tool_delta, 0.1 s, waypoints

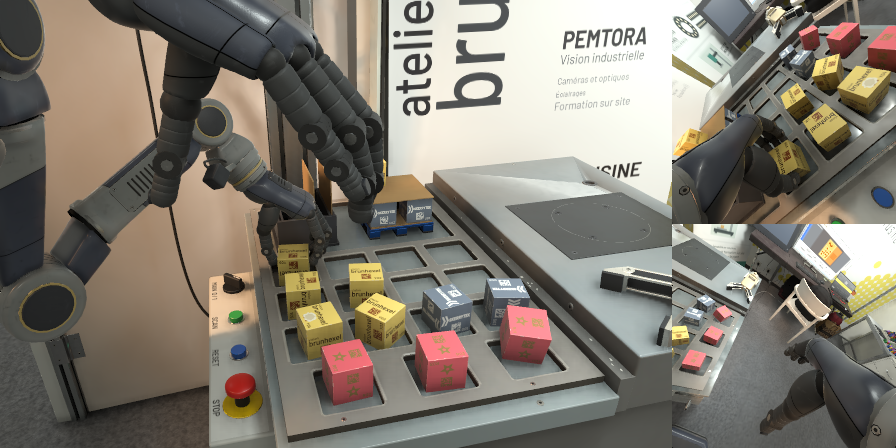R -48 117 287, 0 100 0, 100 0 -4, 96, tips 15 -12 123, 21 106 124, 4 106 125, -13 107 122, -28 104 102. L -76 402 702, 0 100 0, -100 0 -5, 47, tips 16 -16 124, 21 -78 125, 4 -78 125, -13 -77 121, -28 -78 109. Base. Camera 1157, -1 44 90, 100 2 0

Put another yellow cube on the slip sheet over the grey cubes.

R500501500500500500500 L500500499500500499497t500499500i500503500m500502500r500506500l500506500 B499500500
